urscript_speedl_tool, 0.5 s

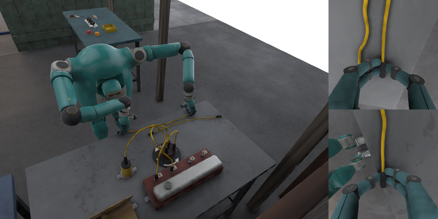R -210 988 859, -13 99 -9, 31 -4 -95, 8, tips 0 -14 144, 12 11 146, -12 13 146. L 245 990 1063, 18 98 3, -57 8 82, 8, tips 0 12 143, 12 -12 145, -12 -13 145. Base. Camera 1006, 4 67 74, 100 -6 0

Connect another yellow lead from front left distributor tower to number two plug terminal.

speedl(in_tool([-0.003, 0.007, -0.056, 0.00, 0.13, 0.02]), a=5) # right
rq_move(255) # right
set_thumb([0.000, -0.016, 0.014]) # right
set_index([0.000, 0.012, 0.008]) # right
set_middle([0.000, 0.012, 0.009]) # right
speedl(in_tool([0.010, -0.020, -0.067, -0.01, 0.12, -0.01]), a=5) # left
rq_move(255) # left
set_thumb([0.000, 0.015, 0.009]) # left
set_index([0.000, -0.009, 0.005]) # left
set_middle([0.000, -0.012, 0.007]) # left
set_base([0.000, 0.000, 0.000])
